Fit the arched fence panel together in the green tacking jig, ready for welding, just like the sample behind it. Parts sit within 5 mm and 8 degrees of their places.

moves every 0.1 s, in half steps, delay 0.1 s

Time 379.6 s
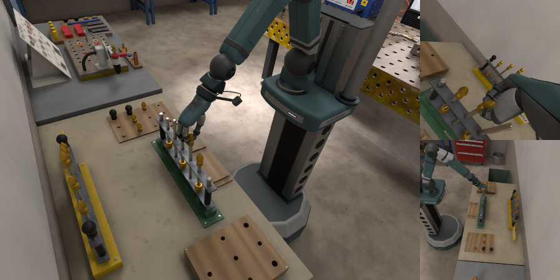C544 R491645406495600500423497436010t516534624i524560625m506559625e566536468

hold
R501500503t499505498i500498499m500495497
Rt500502499i500499499m500498499
R500500500t500499500i500501500m500501500
Rt500497500i500504500m500504500
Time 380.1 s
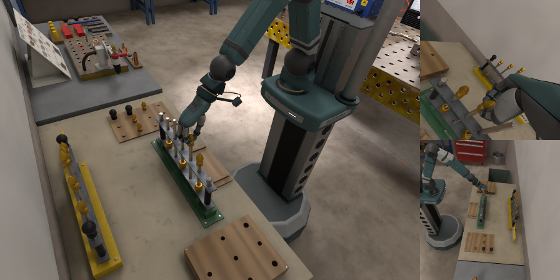C544 R491646406495600500423496436011t515533624i524560625m507559625e566536468

Rt500495500i500506500m500506500
Rt500484500i500515500m500515500
Rt500487500i500512500m500514500
Rm500510500
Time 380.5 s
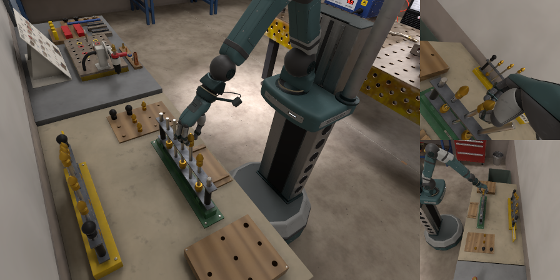C544 R491646406495600500423496436031t515524624i524570625m507569625e566536468

Ri500502500
hold
R499496502
R497478505500502500500
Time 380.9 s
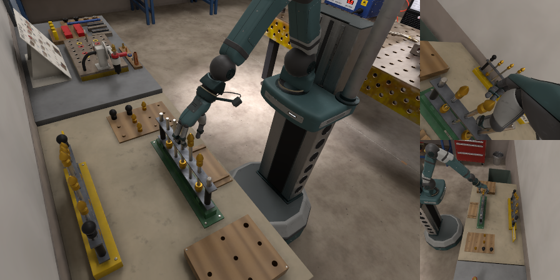C544 R491645406495600500423497436042t515518624i524575625m507575625e566536468

R491458513500504500500
R477444529500508500500
R463440546501514498500
R449458563501520498500
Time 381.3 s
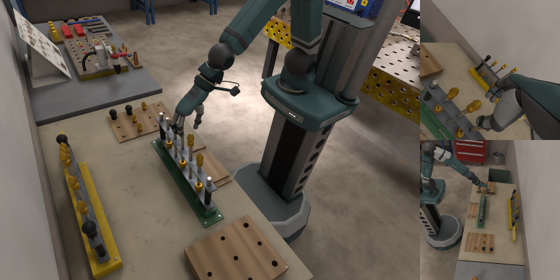C544 R485634413496600500418497442042t515518624i524575625m507576625e571534473

R440482576501522498500
R434506582500524500500
R432524586500524500500
R432536586500524500500
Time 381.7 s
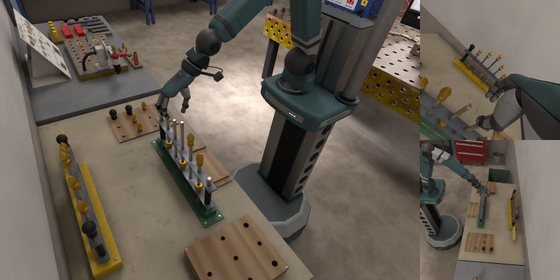C544 R474635428497600500411497455042t515518624i524575625m507576625e567535475

R433542584500522500500
R435546585500520500500
R437550584500520500500
R437552582500520500500
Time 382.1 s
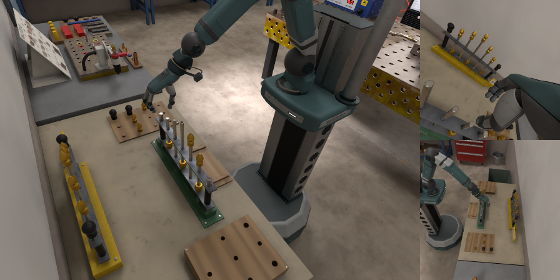C544 R461644444498600501405498470042t515518624i524575625m507576625e556539476

R438554580500518500500
R439556581500518500500
R439558581500518500500
R439558581500518500500
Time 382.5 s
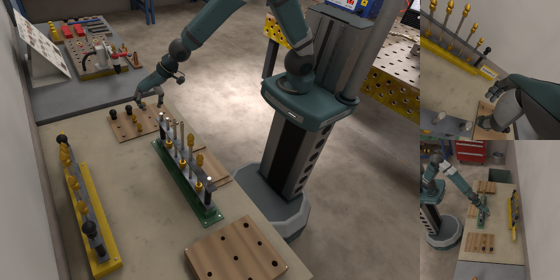C544 R448655460499600501401499483042t515518624i524575625m507576625e543546479

R440558579500516500500
R441558577500516500500
R442560576500516500500
R442562576499514502500
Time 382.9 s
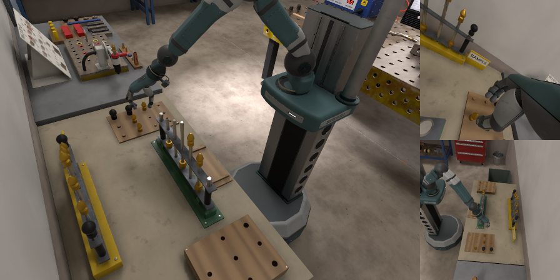C544 R434669478500600500400500497042t515518624i524575625m507576625e530556484

R445564575499514502500
R447568571500512500500
R450572566500510500500
R463562550499508502500
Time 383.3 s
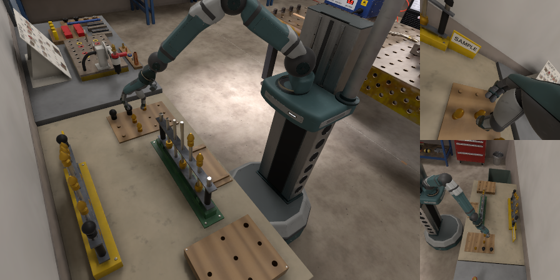C544 R424683492501600500400501506042t515518624i524575625m507576625e519570490

R475548537499506502500
R488526518
hold
hold
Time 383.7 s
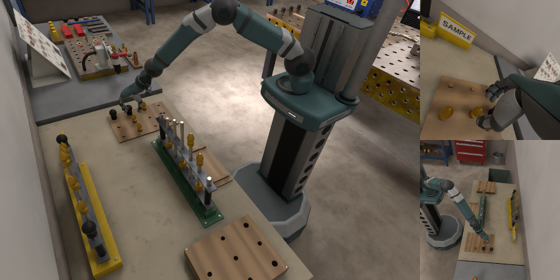C544 R421688495500600500400501508042t515518624i524575625m507576625e515576492

hold
R499512502t500506500i500496500m500495500
R499526502500500500500
R500540500i500496500m500495500
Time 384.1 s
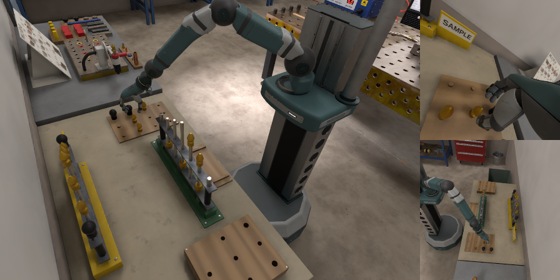C544 R421691495500600500400500508034t515523624i524572625m507571625e514577492

R500548500t500504500i500496500m500495500
R500544500t500504500i500496500m500495500
R500534500i500496500m500495500
R502518501t500504500i500496500m500495500
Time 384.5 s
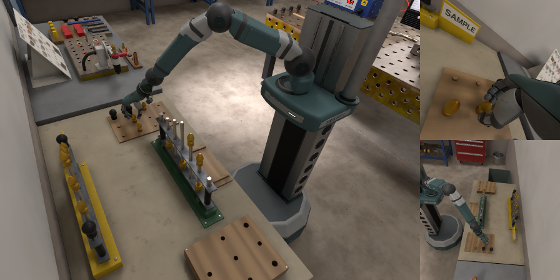C544 R421699495500600500400500508026t515526624i524568625m507566625e511583492

Rt500504500i500496500m500495500
R500500500t500504500i500496500m500495500
Rt500504500i500496500m500495500
Rt500504500i500496500m500495500
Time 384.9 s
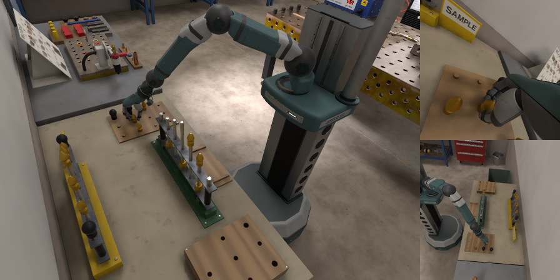C544 R421700495500600500400500508016t516530624i524563625m507561625e511584492

Rt499504500i500496500m500495500
Rt499499500i500496500m500500499
Ri500496500m500501499
Rt500503499i499500500m500498499
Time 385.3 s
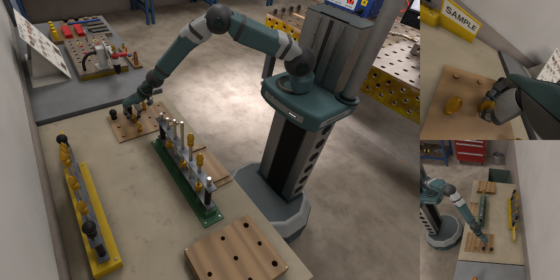C544 R421700495500600500400500508014t515530625i524559625m507559625e511584492

Rt501509498i499499499m500495499
hold
R500496500
R504478497502496505500i500497499
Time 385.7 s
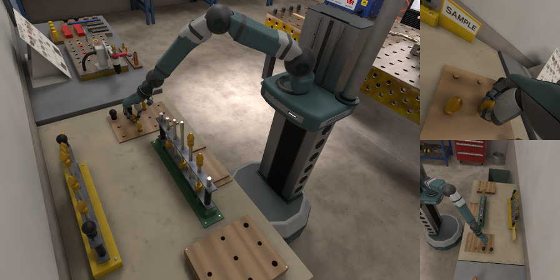C544 R421700495500600500400500508011t515533624i523560625m507559626e511584492

R507454492504494509500m499495498
R514426483503492506500
R522410473503492504500
R531408460502492501500t500507498m500495498
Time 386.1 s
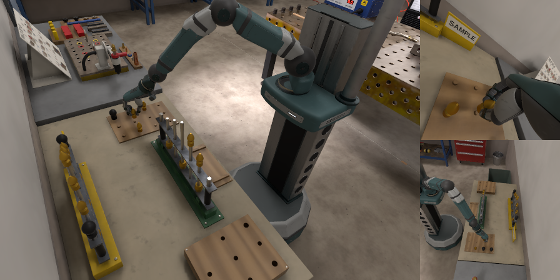C544 R424686492495600503400495502011t516533624i524560625m506558626e517572490

R541412450500492500500t500508498i499496499
R546420441500490500500t500509498
R552426435500488500500
R555432430499488497500m499494497
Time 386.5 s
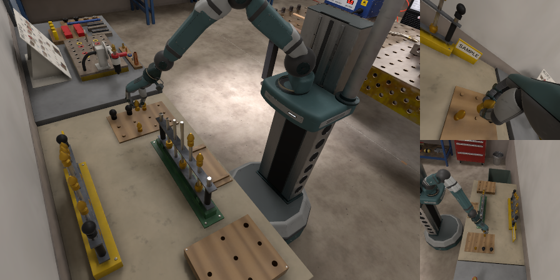C544 R433669481494600503400494495010t516534624i524560625m507558626e529557486

R557436426499486497500
R559440425499486497500
R560442424499486497500
R561444422500484500500
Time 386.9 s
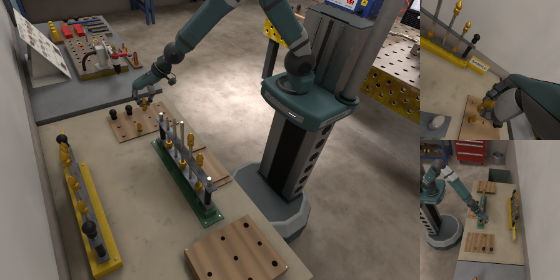C544 R446656466494600502401495485010t515534624i524560625m506557625e542546481

R561446422500482500500
R562448420499482497500
R562450417499482497500
R562450417498482499500
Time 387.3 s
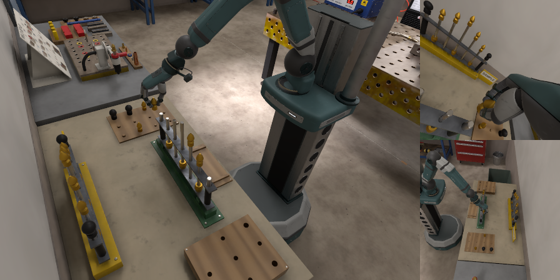C544 R458645450494600501404495472010t515534624i524560625m506557625e555539478

R564450417498480499500
R566450418501480498500
R564452417501478498500
R564456417500478500500
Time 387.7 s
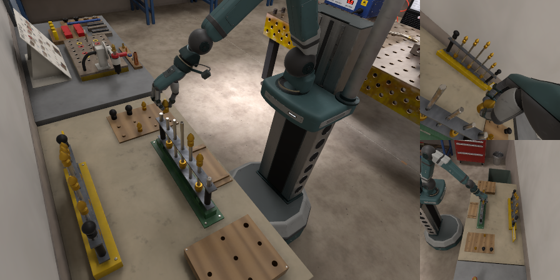C544 R471635434494600501409495458010t515534624i524560625m506557625e567535477

R563460418498480499500
R555468430499482497500
R541480447499486497500
R522490469
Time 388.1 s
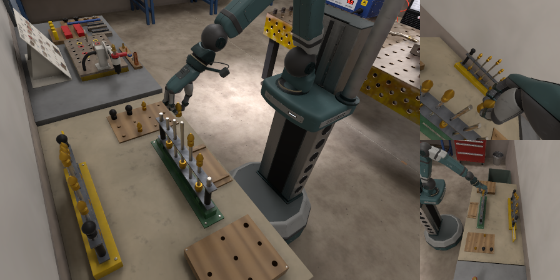C544 R482628420494600500415495447010t515534624i524560625m506557625e574533477

hold
R503498495
Rt499507498
hold
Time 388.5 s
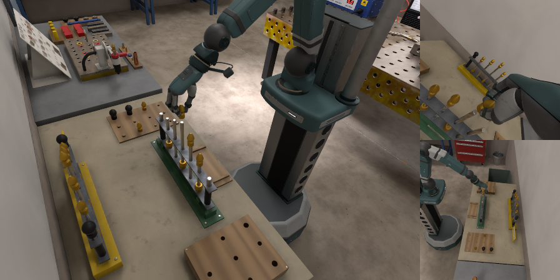C544 R483628419495600499416495447010t515534624i524560625m506557625e574533477

hold
R500504500500498500500
R500508500502498501500
R500514500503496499500
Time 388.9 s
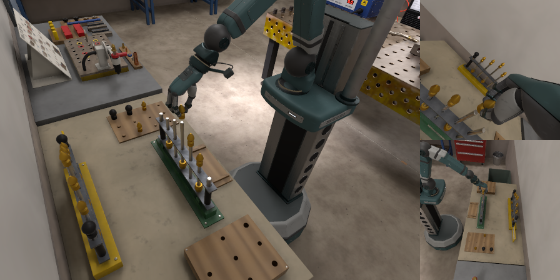C544 R483629419494600500416495446010t515534624i524560625m506557625e574533477

R500518500504496500500
R500516500
R500512500502498501500
R502512501
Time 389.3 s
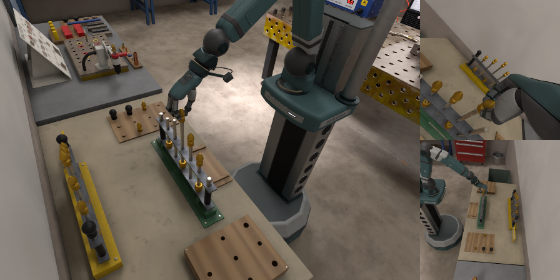C544 R483632419494600502417496444010t515534624i524560625m506557625e572534476

R502514501
R500514500
R500514500
R500514500
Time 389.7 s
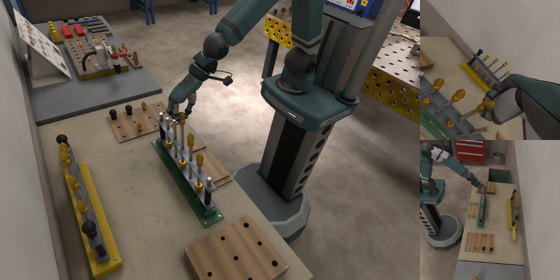C544 R483635419494600502417496444010t515534624i524560625m506557625e571534475

R500512500
R500508500
hold
hold
